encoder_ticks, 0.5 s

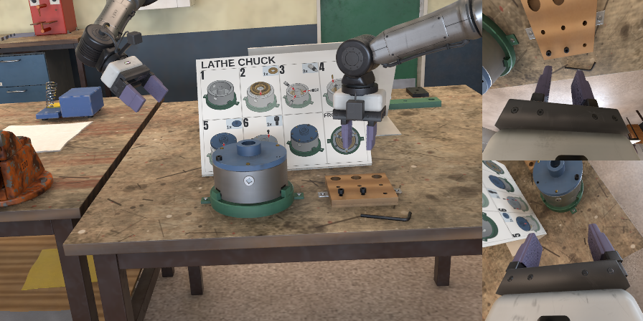R joints 50 69 -72 90 -52 64 -95, 453 -360 222, -6 74 -67, 100 8 0, 80. L joints 71 30 -112 116 -121 70 -79, 360 94 137, 1 -1 -100, -11 99 -1, 36. Torso joints 518. Base. Camera 1381 438 499, -80 -49 -34, -50 86 -7
2613,2830,1223,3073,1453,2779,968,80,2855,2391,770,3367,673,2844,1150,36,518,0,0,2048

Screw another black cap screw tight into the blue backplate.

2614,2830,1223,3073,1453,2779,968,80,2759,2383,764,3269,601,2794,1236,36,518,0,0,2048
